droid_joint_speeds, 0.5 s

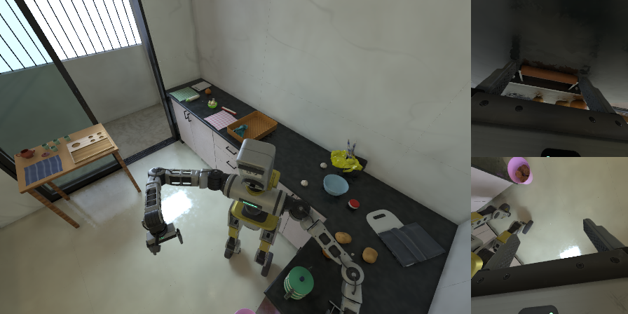R joints 103 68 -85 111 102 -94 -3, 413 -282 283, 11 13 -99, 74 -67 0, 110. L joints 68 61 -100 58 82 -97 -20, 321 552 17, -61 21 -77, -33 -94 0, 110. Torso joints 480. Base. Camera 592 134 1217, -64 -28 -72, -41 91 0

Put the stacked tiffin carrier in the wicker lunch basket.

[0.00, 0.00, 0.00, 0.00, 0.00, 0.00, 0.00, 0.00, 0.02, 0.02, 0.01, 0.02, 0.00, -0.02, 0.01, 0.19, 0.000, 0.000, 0.000, 0.000]
